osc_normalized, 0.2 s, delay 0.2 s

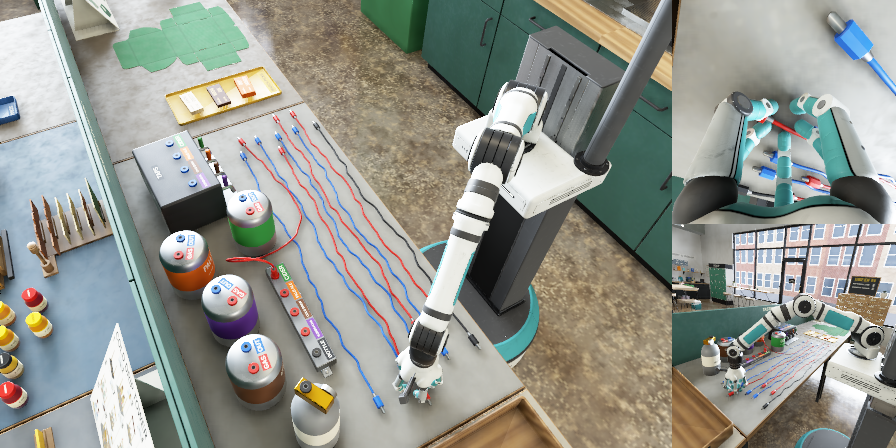R 592 382 17, 0 0 -100, -35 -94 0, 33, tips 0 -25 147, 24 -8 147, 13 17 145, -15 22 147, -24 -8 147. Base. Camera 1008 745 1285, -30 -56 -78, -88 48 0

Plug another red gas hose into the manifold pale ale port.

[0.000, 0.000, 0.000, 0.000, 0.000, 0.000, 0.89, 0.000, -0.003, 0.000, 0.002, 0.002, 0.004, -0.001, -0.005, -0.001, 0.004, 0.001, -0.003, -0.061, -0.022, 0.006, 0.000, 0.000, 0.000]
